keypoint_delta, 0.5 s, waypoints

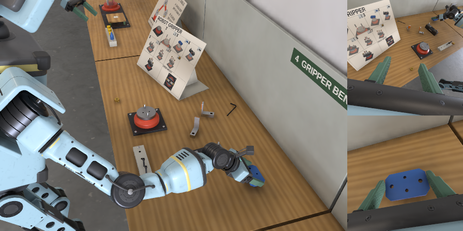R 292 887 773, 74 64 21, 27 1 -96, 87. L -375 568 1425, 75 57 -33, -41 0 -91, 60. Base. Camera 938, 0 63 78, 100 -1 0

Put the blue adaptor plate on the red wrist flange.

R500482500502501490497501509 L500500500500500500500500500 B500500500
